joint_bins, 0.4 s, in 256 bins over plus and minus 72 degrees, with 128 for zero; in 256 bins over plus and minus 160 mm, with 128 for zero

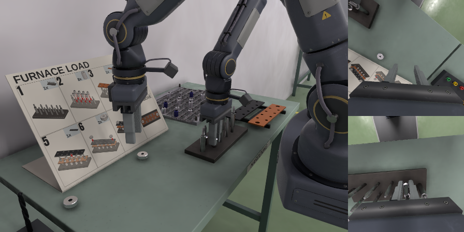R joints -30 54 9 107 -39 38 76, 362 43 40, 0 0 -100, 8 100 0, 16. L joints -21 30 -38 100 -2 51 12, 459 292 146, 0 0 -100, -40 92 0, 44. Torso joints 572. Base. Camera 100 716 418, 47 -79 -39, -86 -51 -1

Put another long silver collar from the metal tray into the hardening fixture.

128 129 128 128 128 127 128 71 128 128 128 128 128 128 128 102 128 128 128 128
